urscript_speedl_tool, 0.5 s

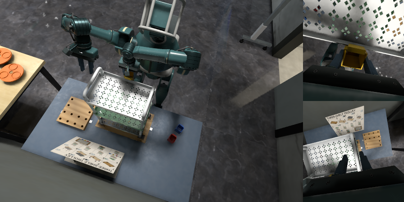R -252 655 451, -9 94 -32, -95 2 30, 36. L -51 802 534, 0 100 -1, -95 0 30, 55. Base. Camera 1949, 9 91 41, 99 -10 0

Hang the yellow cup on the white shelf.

speedl(in_tool([0.000, 0.000, 0.000, 0.00, 0.00, 0.00]), a=5) # right
rq_move(172) # right
speedl(in_tool([0.001, -0.001, 0.022, 0.00, 0.00, 0.00]), a=5) # left
rq_move(150) # left
set_base([0.000, 0.000, 0.000])
